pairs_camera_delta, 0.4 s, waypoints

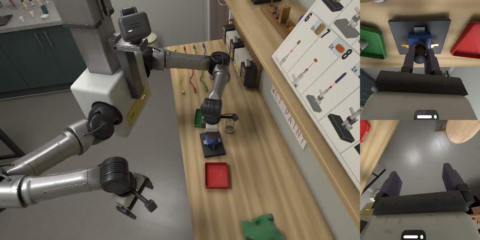R -131 254 787, 24 62 75, -45 75 -48, 94. L 149 66 1137, 9 68 73, -9 74 -67, 26. Base. Camera 978, -9 -67 -74

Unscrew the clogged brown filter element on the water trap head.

L: position x=+0 y=+0 z=+0 rotation rx=-4.3 ry=-31.3 rz=-33.6 grip=-25 | base forward=+0 left=+0 turn_left=+0.0
